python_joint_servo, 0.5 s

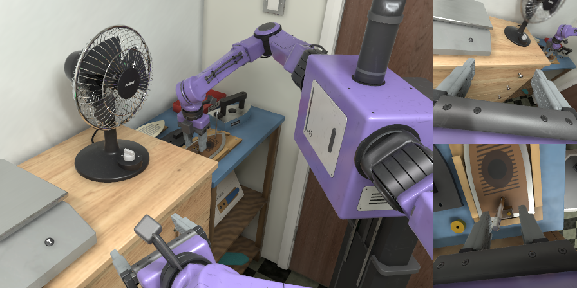R joints 110 85 49 121 -72 -97 16, 370 -396 62, -11 -13 -99, -77 64 0, 46. L joints 136 88 46 103 -6 -67 138, 511 301 321, 35 -87 -36, -87 -44 22, 94. Torso joints 814. Base. Camera 495 757 775, -14 -84 -52, -99 13 5
right.servo_j([1.920, 1.480, 0.863, 2.104, -1.256, -1.698, 0.283])
right.gripper.move(0.046)
left.servo_j([2.371, 1.536, 0.797, 1.796, -0.107, -1.165, 2.410])
left.gripper.move(0.094)
torso.move(0.814)
base.move(0.000, 0.000, 0.000)

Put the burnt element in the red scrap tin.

right.servo_j([1.880, 1.450, 0.831, 2.078, -1.321, -1.604, 0.257])
left.servo_j([2.371, 1.536, 0.797, 1.795, -0.106, -1.165, 2.409])
base.move(0.000, 0.000, 0.001)
